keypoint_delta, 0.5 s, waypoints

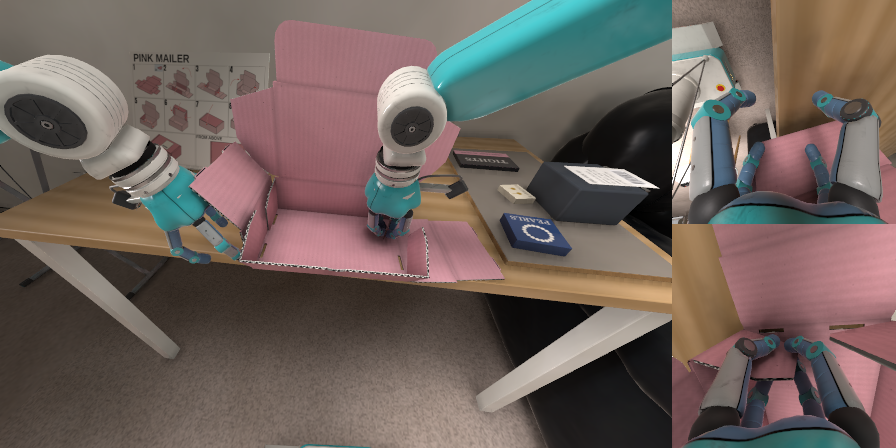R 91 270 312, 6 98 21, -82 17 -55, 8, tips 0 -16 125, 10 0 124, 0 6 123, -6 0 123. L -170 246 262, 30 93 22, -59 0 81, 77, tips 0 47 123, 47 0 123, 0 -43 123, -47 0 123. Base. Head 2 40. Camera 1035, 0 64 77, 100 0 0

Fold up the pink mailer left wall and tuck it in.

R498506498490503492504499501t500512494i487500494m500488493r509500495 L411515512523520500595433466t500520500i519500500m500476499r466500495 B501500500
